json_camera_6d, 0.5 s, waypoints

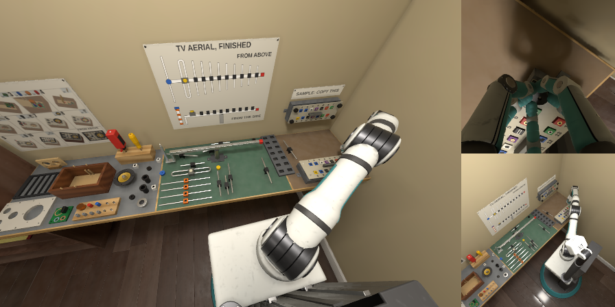R 669 11 894, 0 64 77, -24 75 -62, 19, tips 0 -14 143, 11 -10 145, 14 15 145, -17 5 143, -12 -9 143. Base. Camera 758, 0 -64 -77
{"arm": {"position": [0.669, 0.011, 0.894], "rotation": [0.971, 0.182, -0.155, -0.239, 0.747, -0.620], "gripper": 0.019, "thumb": [0.000, -0.014, 0.143], "index": [0.011, -0.010, 0.145], "middle": [0.014, 0.015, 0.145], "ring": [-0.017, 0.005, 0.143], "little": [-0.012, -0.009, 0.143]}, "base": [0.000, 0.000, 0.000]}

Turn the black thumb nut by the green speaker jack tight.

{"arm": {"position": [0.669, 0.015, 0.891], "rotation": [0.941, 0.263, -0.212, -0.338, 0.723, -0.603], "gripper": 0.019, "thumb": [0.000, -0.014, 0.143], "index": [0.012, -0.010, 0.145], "middle": [0.014, 0.014, 0.145], "ring": [-0.017, 0.005, 0.143], "little": [-0.012, -0.009, 0.143]}, "base": [0.000, 0.000, -0.001]}
